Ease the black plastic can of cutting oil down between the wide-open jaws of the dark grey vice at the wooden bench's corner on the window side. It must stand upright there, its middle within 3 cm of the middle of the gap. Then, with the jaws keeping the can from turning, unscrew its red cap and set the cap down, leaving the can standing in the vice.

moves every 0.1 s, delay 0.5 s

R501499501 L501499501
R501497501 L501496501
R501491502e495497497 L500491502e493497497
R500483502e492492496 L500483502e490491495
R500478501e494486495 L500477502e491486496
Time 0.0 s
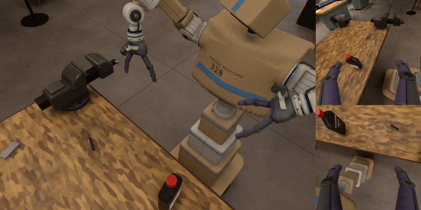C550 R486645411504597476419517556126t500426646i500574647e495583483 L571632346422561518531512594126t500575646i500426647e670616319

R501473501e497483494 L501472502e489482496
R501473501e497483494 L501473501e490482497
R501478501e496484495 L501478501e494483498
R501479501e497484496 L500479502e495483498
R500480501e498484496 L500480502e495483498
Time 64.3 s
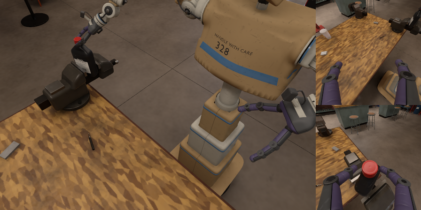C550 R404652484421560491489501599053t500465646i500535647e492568512 L564613321427568504504499600126t500575646i500426647e664588317

R500498500500519500500e486516472
R500499500500519499500e487518470
R501498499500520499500
R501498499501519500500
R501498499501516500500
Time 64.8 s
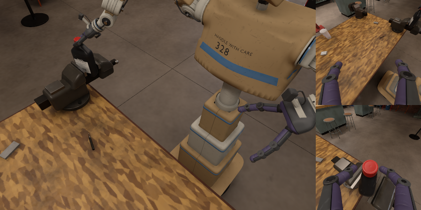C550 R404652483422560519524501597053t500465646i500535647e486569498 L564613321427568504504499600126t500575646i500426647e664588317

R501499499500513500500
R501498500500508500500
hold
R502498502
hold
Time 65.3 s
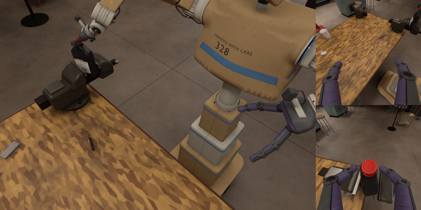C550 R404652483436560547559500580053t500465646i500535647e480578478 L564613321427568504504499600126t500575646i500426647e664588317

hold
hold
hold
R500499501
hold
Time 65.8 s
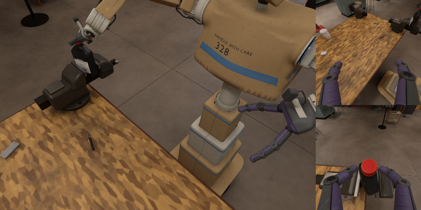C550 R404652483441561553567500574053t500465646i500535647e480580474 L564613321427568504504499600126t500575646i500426647e664588317

hold
R501499501
hold
hold
R501498502500500501500t500504499i500494499
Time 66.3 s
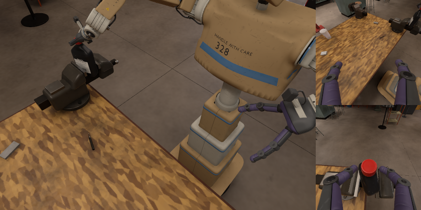C550 R404652483441561553567500574053t500465646i500535647e480580474 L564613321427568504504499600126t500575646i500426647e664588317

R500498503t500517496i500476494
Rt500505500i500495500
R501499502t500503501i500501501
Rt500509499i500486497
Rt500527489i500460481
Rt500540477i500444461
R502498501500499500500t500541475i500444459
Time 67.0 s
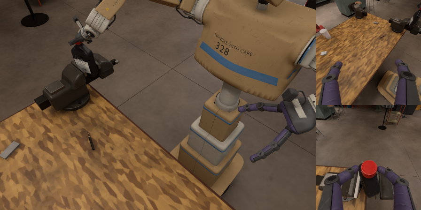C550 R403652484441560553567500574035t500473645i500525645e479580474 L564613321427568504504499600126t500575646i500426647e664588317

R502498501500494500500t500541475i500444458
R503497502500489500500t500540476
R503497503500485500500i500443458
R503497503500483500500
R503497503500481500500e505494539
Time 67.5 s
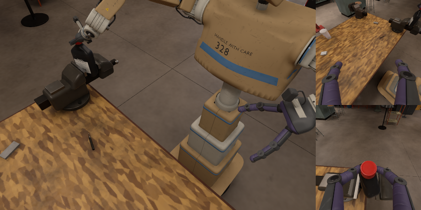C550 R403652484440560553567500574031t500476645i500524645e479580474 L564613321427568504504499600126t500575646i500426647e664588317

R503497503500481501500
R503497503500481501500
R503497503500481500500
R502497503500482500500
R502497503500481500500
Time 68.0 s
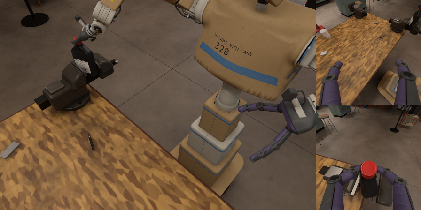C550 R403652484429560537546500589031t500477644i500525645e481575486 L564613321427568504504499600126t500575646i500426647e664588317

R502497502500481500500
R502497502500481500500
R502497502500480501500
R502497503500481501500
R501497503500481500500
